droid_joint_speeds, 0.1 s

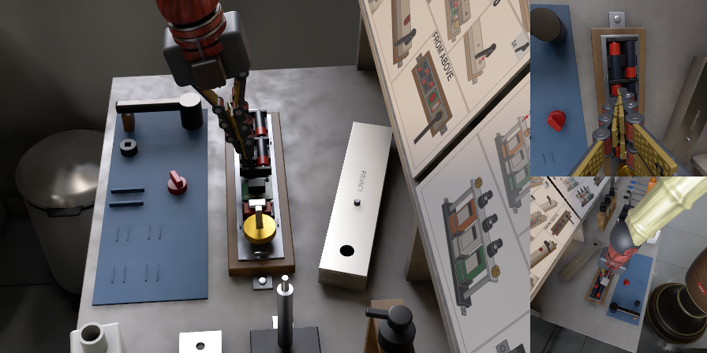R joints 12 15 51 81 -14 21 126, 613 -150 55, 19 -13 -97, 80 -55 23, 0. Torso joints 259. Camera 219 -725 707, 42 56 -72, 79 -62 -2

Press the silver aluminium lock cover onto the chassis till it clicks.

[0.00, 0.00, 0.00, 0.00, 0.00, 0.00, 0.00, 1.00, 0.000]
